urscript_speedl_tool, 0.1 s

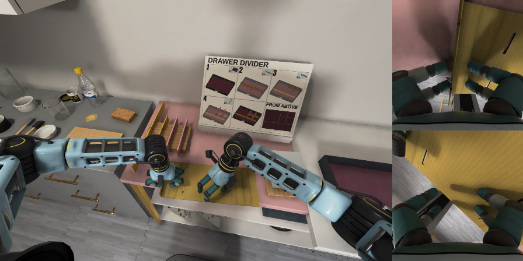R 57 593 237, -29 93 -21, 76 36 54, 65, tips 19 -41 125, 19 41 125, -19 41 125, -19 -40 125. L -112 620 278, 2 100 -1, 100 -2 3, 27, tips 19 22 110, 19 -21 109, -19 -19 108, -19 21 109. Base. Head 10 49. Camera 619, 0 75 66, 100 0 0

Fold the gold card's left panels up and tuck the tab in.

speedl(in_tool([0.000, 0.000, 0.000, 0.00, 0.00, 0.00]), a=5) # right
rq_move(71) # right
set_thumb([0.000, 0.000, 0.000]) # right
set_index([0.000, 0.000, 0.000]) # right
set_middle([0.000, 0.000, 0.000]) # right
set_ring([0.000, 0.000, 0.000]) # right
speedl(in_tool([-0.002, 0.046, 0.005, -0.41, -0.05, 0.21]), a=5) # left
rq_move(193) # left
set_thumb([0.000, 0.000, 0.000]) # left
set_index([0.000, 0.000, 0.000]) # left
set_middle([0.000, 0.000, 0.000]) # left
set_ring([0.000, 0.000, 0.000]) # left
set_base([0.000, 0.000, 0.00])
set_head([0.00, 0.00])
